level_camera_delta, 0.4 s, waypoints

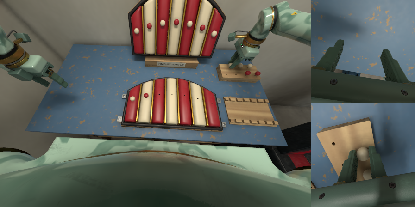R 406 419 419, 1 100 0, 5 0 100, 22. L -404 346 242, 0 100 0, 100 0 -6, 68. Base. Head 3 66. Camera 472, 0 91 41, 100 0 0

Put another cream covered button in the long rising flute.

R500480500501501500478 L499501500499501500500 B500500500
